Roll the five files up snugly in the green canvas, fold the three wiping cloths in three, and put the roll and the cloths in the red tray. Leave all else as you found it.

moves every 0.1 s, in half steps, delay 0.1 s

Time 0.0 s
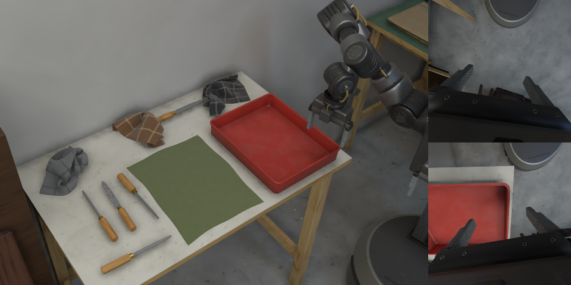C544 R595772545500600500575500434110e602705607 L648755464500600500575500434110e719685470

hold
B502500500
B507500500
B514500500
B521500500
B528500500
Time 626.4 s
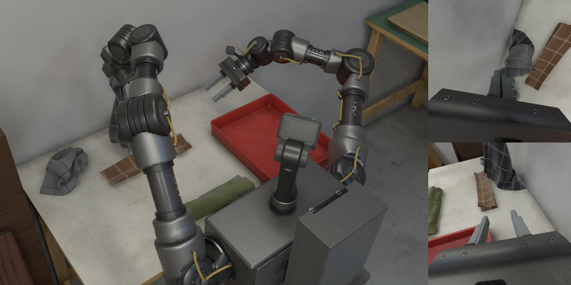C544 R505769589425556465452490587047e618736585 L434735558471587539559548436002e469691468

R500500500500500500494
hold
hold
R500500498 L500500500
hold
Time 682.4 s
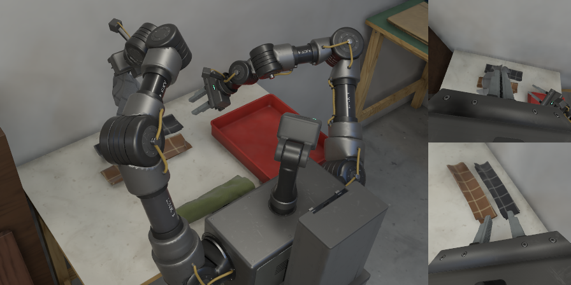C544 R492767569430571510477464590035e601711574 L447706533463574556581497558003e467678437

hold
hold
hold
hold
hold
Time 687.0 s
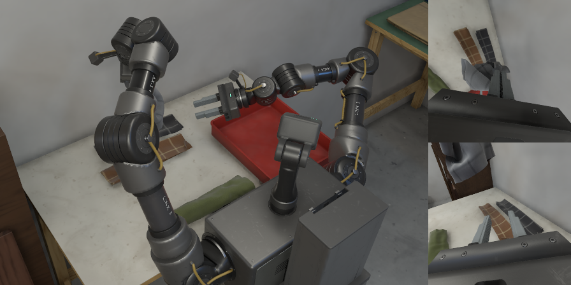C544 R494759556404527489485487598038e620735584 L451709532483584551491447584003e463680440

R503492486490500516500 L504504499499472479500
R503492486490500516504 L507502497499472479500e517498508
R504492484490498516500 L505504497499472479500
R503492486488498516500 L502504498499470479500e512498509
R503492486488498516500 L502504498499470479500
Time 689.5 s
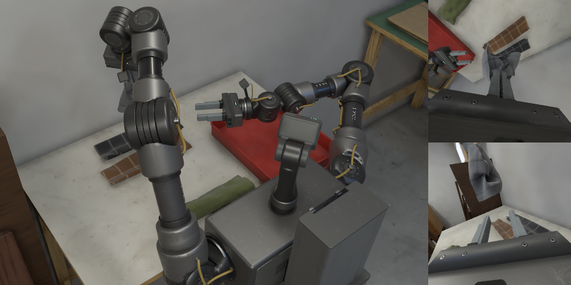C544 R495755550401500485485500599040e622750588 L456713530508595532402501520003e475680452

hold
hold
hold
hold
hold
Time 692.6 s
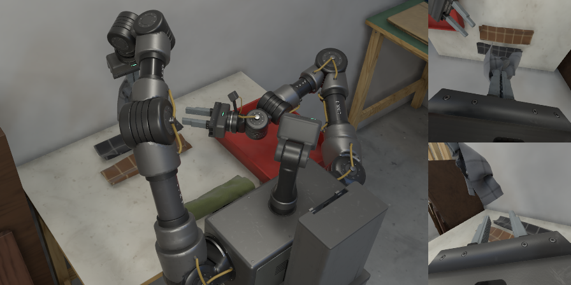C544 R486759549402502519519500598040e598739588 L453719536497594533412513454003e473683455

R484504496500514498500 L494508507501472496500e505504513
R483506492500514498500 L494506507499472494500e510502510
R484508496498514498500 L496508507499472494500
R483508494498514498500 L496508507501470496500
R489506502500514498500 L494508507501470496500
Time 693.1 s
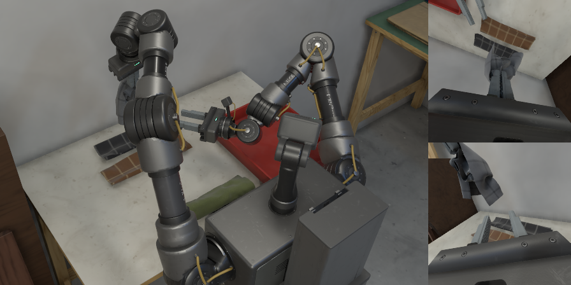C544 R482760548405503531531501595040e581713574 L452721538492595531428516433003e474684458

R494502507502512498500e398376280 L494508507501470496500
R499498514502510500500e410424299 L498508510499472494500
R501498513e439460361 L499508512499474496500e511504513
Re472484432 L496508507501476496500e510502508
L497504505500480498500e506504508
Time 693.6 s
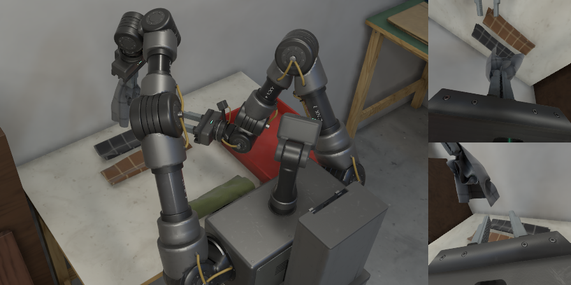C544 R480760549408503538538500592040e559687530 L451723540489595529447519417003e476686464

L501504506500486498500
hold
hold
hold
hold
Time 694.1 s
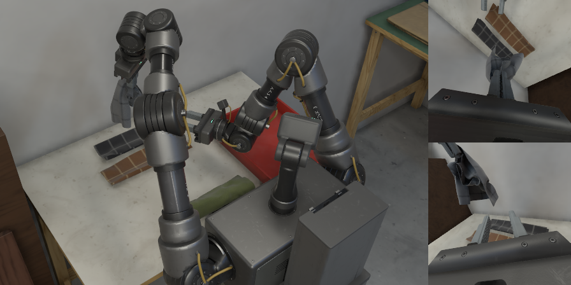C544 R480760550408503539539500592040e559687530 L450724541487595528457520412003e478687465

hold
hold
hold
hold
hold
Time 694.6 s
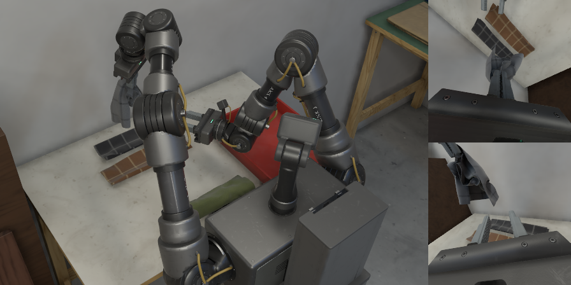C544 R480760549408503539539500592040e559686530 L450724541487595528457520412003e477687465

hold
hold
hold
hold
hold
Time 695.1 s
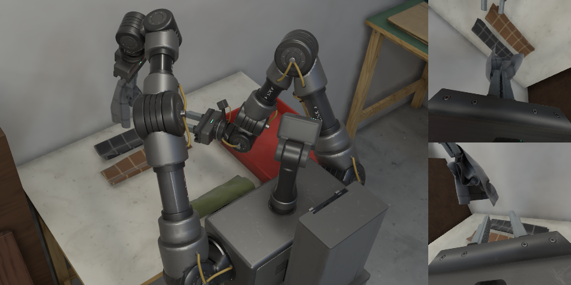C544 R480760549408503539539500592040e559686530 L450724541487595528457520412003e477687465

hold
hold
hold
hold
hold
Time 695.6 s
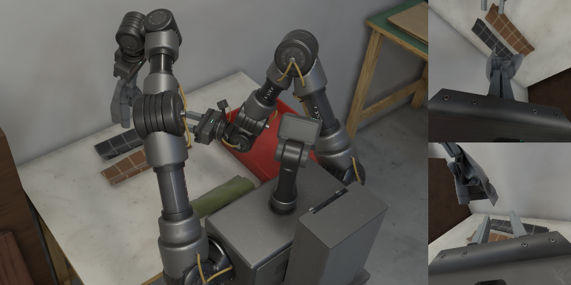C544 R480760549408503539539500592040e559686530 L450724541487595528457520412003e477687465

hold
hold
hold
hold
hold
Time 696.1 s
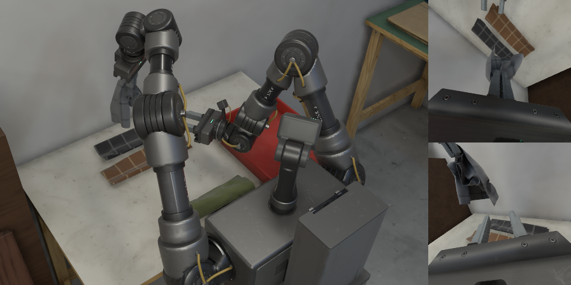C544 R480760549408503539539500592040e559686530 L450724541487595528457520412003e477687465

hold
hold
hold
hold
hold
R492500500
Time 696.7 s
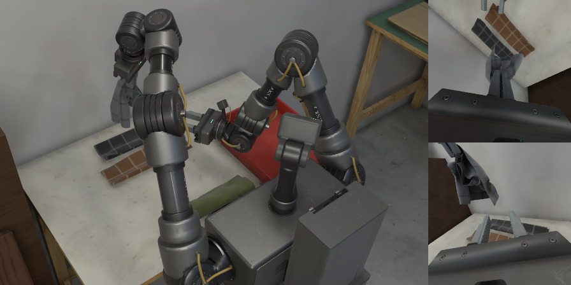C544 R480760549408503539539500592040e559686530 L450724541487595528457520412003e477687465

R482498500e466500443
R469496499502500502500
R461494499502500502503
R457496507499502504500e471512491
R455496510e483518523
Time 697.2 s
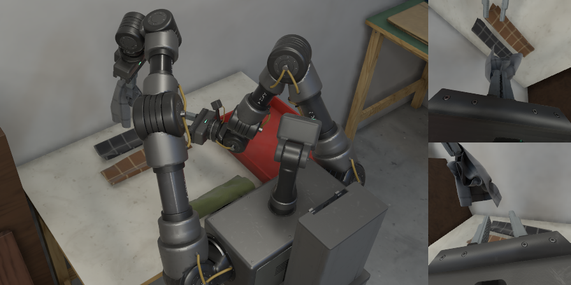C544 R474760549408502539539500592040e554687524 L450724541487595528457520412003e477687465

R453496510502500502495e500526566
R454496512502500502494e512530585
R458498513e514534585
R460498514e510534574 L500500500
R460498514e508534563
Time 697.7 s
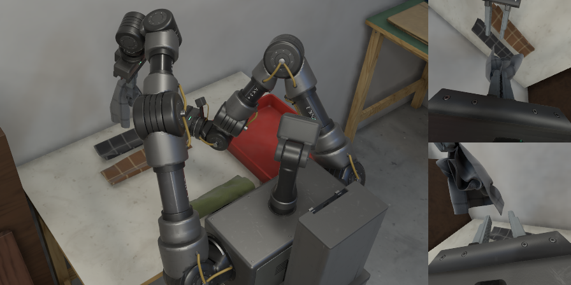C544 R463759552408500539539500592037e553694537 L450724541487595528457520412003e477687465

R464500514e505532552
R470500514e503528540
R477498513500500500497e502522529
R482498508e503518523
R488500506500500500507e502514519
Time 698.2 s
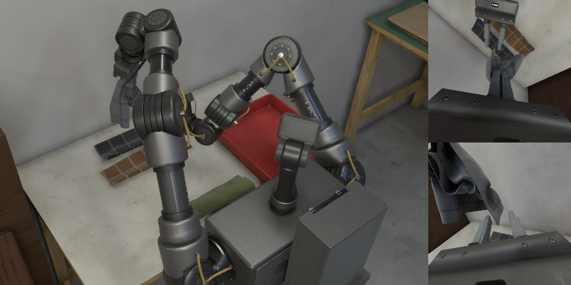C544 R454759556408500539539500592037e554701550 L450724541487595528457520412003e477687465

R495500503e501508513
hold
hold
hold
R500500500
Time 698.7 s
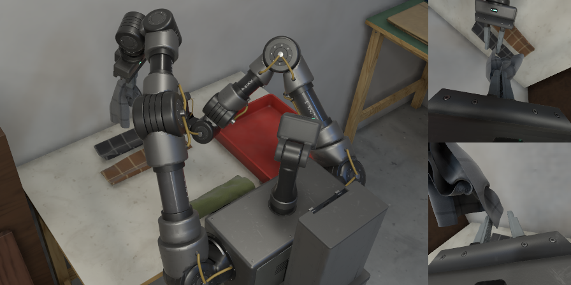C544 R453759557408500539539500592034e554703552 L450724541487595528457520412003e477687465

hold
hold
hold
hold
hold
R500500500501498504497e501506506
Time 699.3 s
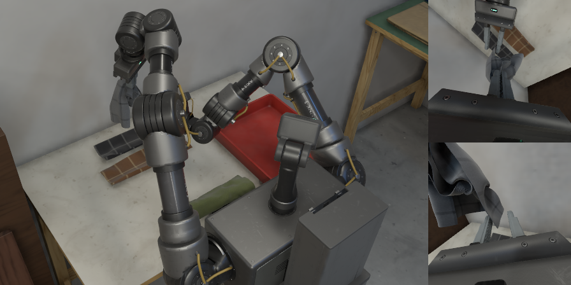C544 R453759557408500539539500592034e554703552 L450724541487595528457520412003e477687465

R500500498505498507491e497512512
R500500500506500512500
R500498500507500514500e474502480
R500498500504500511500e487514503
Re509536543
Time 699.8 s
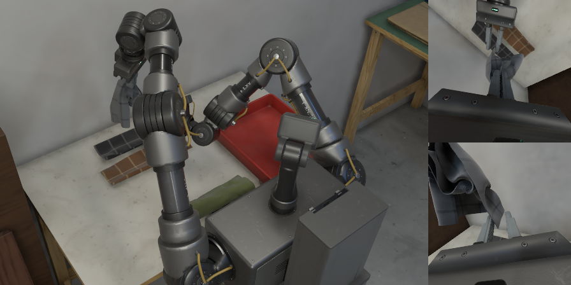C544 R453759557408492539539500592025e552705552 L450724541487595528457520412003e477687465

Re524554569
Re524560569
Re522568564
R497498495502500500500e519572560
R498498498e516578555
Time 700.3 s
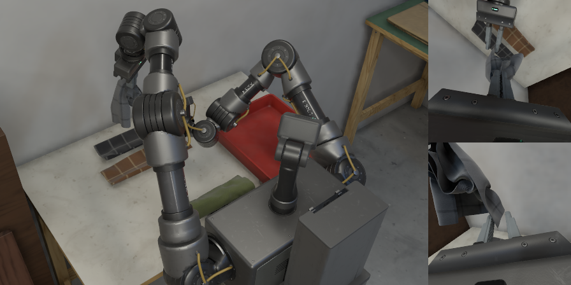C544 R453759557408490539539501592025e556718567 L450724541487595528457520412003e477686465

Re515582551
Re514586546
Re512592540
Re509594533
Re506598526
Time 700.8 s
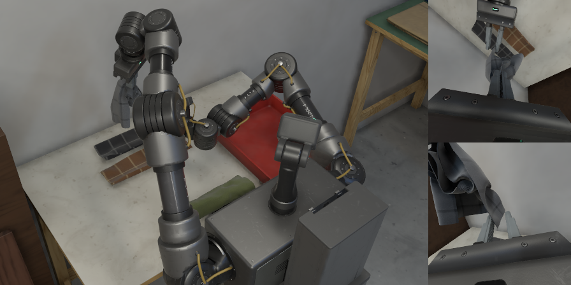C544 R453759557409490539539500592025e561741580 L450724541487595528457520412003e477687465

Re504602519
Re501602513
Re499604504
Re497608495
R498498500502498502495e492598492
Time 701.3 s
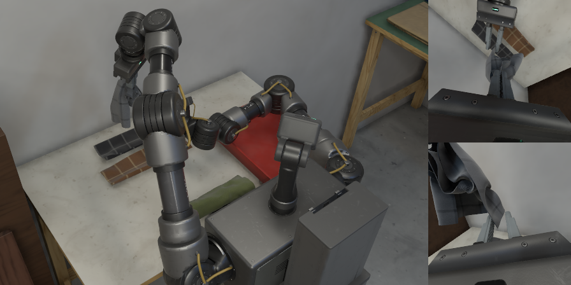C544 R453759557408490539539500592025e562767585 L450724541487595528457520412003e477687465

R498498498503498507500
R500498500505500513500
R502496500505502513500e479496491
R500500500504500509500
R496514501502500502500
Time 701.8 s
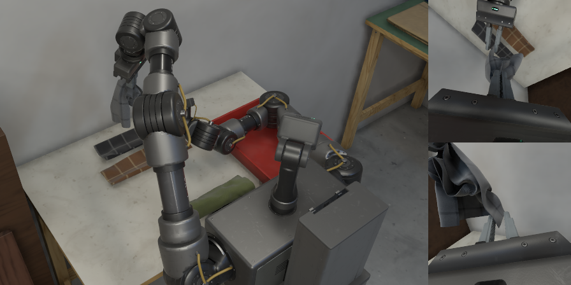C544 R453757557409482539539500592020e559778583 L450724541487595528457520412003e477686465

R495520505500500500503
R497506505
hold
R499508506498500498495
hold
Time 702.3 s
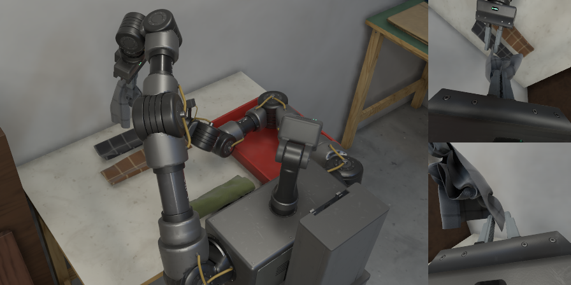C544 R453755556410479538539500592023e558778582 L450724540487595528457520412003e477686465

hold
R497502505500500500500
R495496505
R495492505
R497490505
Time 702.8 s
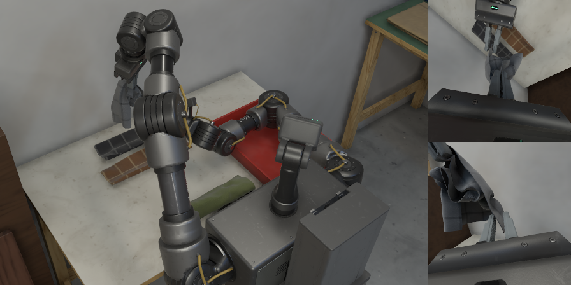C544 R454754556410479538539499592018e558777583 L451724541487595528457520412003e477687465

hold
hold
R500498498
R500500500
hold
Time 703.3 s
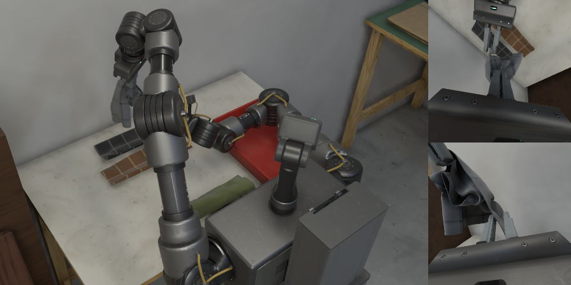C544 R453752557410479538539500592018e558776583 L450724541487595528457520412003e478687465

L500500500
hold
hold
hold
hold
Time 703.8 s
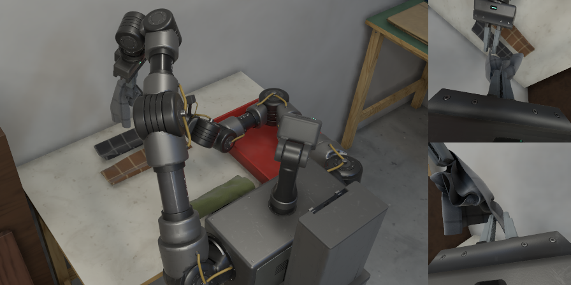C544 R453752557410479538539500592018e559776583 L450724541487595528457520412003e478687465

hold
hold
hold
hold
hold
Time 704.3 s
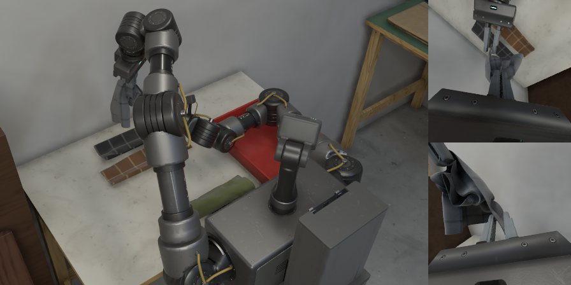C544 R453752557410479538539500592018e559776583 L450724541487595528457520412003e477687465

hold
hold
hold
hold
hold
Re500490502
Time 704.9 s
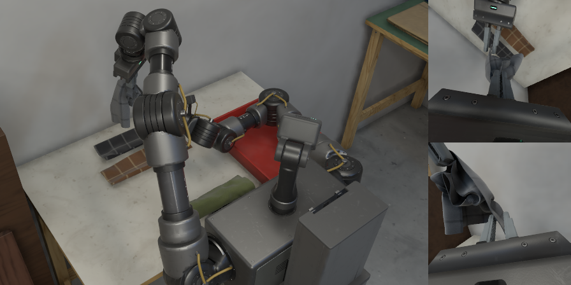C544 R453752557410479538539500592018e559776583 L450724541487595528457520412003e477687465

Re502454502
Re499414504
Re498394500
R498500498e492390488
Re488392479
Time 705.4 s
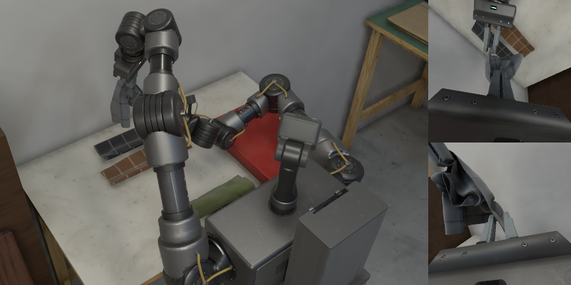C544 R453752557410479538539500592018e558762583 L450724541487595528457520412003e477687465

R500500500e488392473
Re487394464
Re485400458
Re481404449
Re480410442
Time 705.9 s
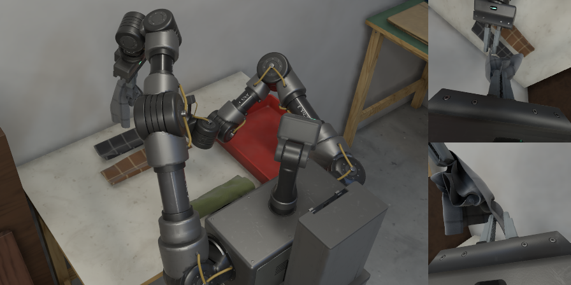C544 R453752557410479538539500592018e555735576 L450724541487595528457520412003e478687465

Re479416438
Re480424436
Re485444449
hold
R502502500
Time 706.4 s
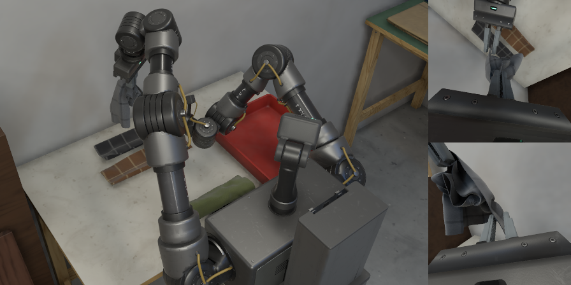C544 R453752557410479538539499592018e550715560 L450724541487595528457520412003e477687465

hold
hold
hold
hold
hold
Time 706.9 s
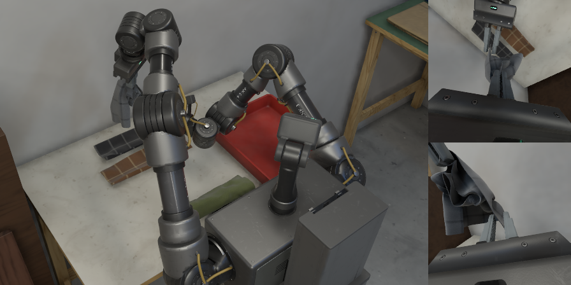C544 R453752557410479538539499592018e550714560 L450724541487595528457520412003e477687465

hold
hold
hold
hold
hold
